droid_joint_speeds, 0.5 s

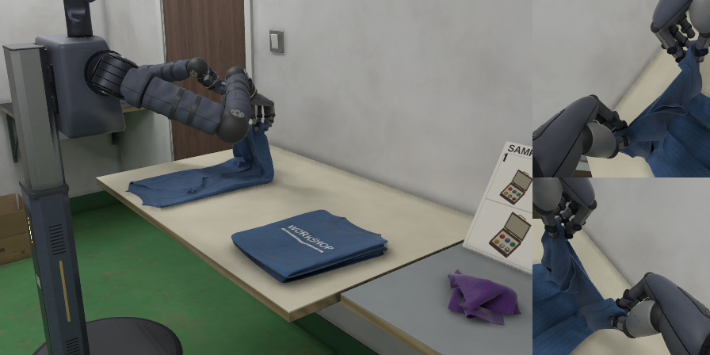R joints 58 35 -59 105 40 -75 39, 589 -99 1004, 10 0 -100, 93 34 9, 4, tips 15 34 126, 23 53 126, 4 53 128, -13 48 122, -28 49 109. L joints 67 34 -70 104 41 -71 46, 593 81 1005, 10 0 -99, -94 33 -10, 0, tips 15 -39 125, 22 -53 126, 4 -51 126, -13 -47 122, -27 -48 110. Torso joints 744. Base. Camera -451 -1760 1489, 51 80 -32, 84 -54 -2

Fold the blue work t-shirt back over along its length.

[0.00, 0.00, 0.00, 0.02, 0.00, -0.01, 0.01, 1.00, 0.000, 0.000, 0.000, 0.000, 0.000, 0.000, 0.000, 0.000, 0.000, 0.000, 0.000, 0.000, 0.000, 0.000, 0.000, 0.00, 0.00, 0.00, 0.01, 0.00, -0.01, 0.01, 1.00, 0.000, 0.000, 0.000, 0.000, 0.000, 0.000, 0.000, 0.000, 0.000, 0.000, 0.000, 0.000, 0.000, 0.000, 0.000, 0.000, -0.107, 0.000, 0.006]
